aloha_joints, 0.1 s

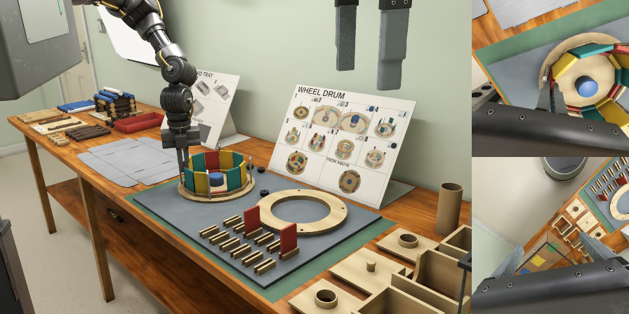R joints 124 32 -123 99 -72 26 153, 540 -285 471, 0 0 -100, 0 100 0, 110. L joints 62 69 -118 107 -38 -23 32, 296 465 81, 0 0 -100, 100 4 0, 5. Torso joints 904. Base. Camera 358 -732 552, 7 93 -35, 99 -10 -6
[1.081, 1.196, -2.062, 1.866, -0.672, -0.407, 0.559, 0.04, 2.163, 0.560, -2.150, 1.735, -1.254, 0.447, 2.673, 1.00, 0.904, 0.000, 0.000, 0.000]

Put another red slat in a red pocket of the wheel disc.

[1.080, 1.194, -2.062, 1.863, -0.670, -0.406, 0.558, 0.00, 2.162, 0.558, -2.150, 1.733, -1.254, 0.448, 2.672, 1.00, 0.904, 0.000, 0.000, 0.000]
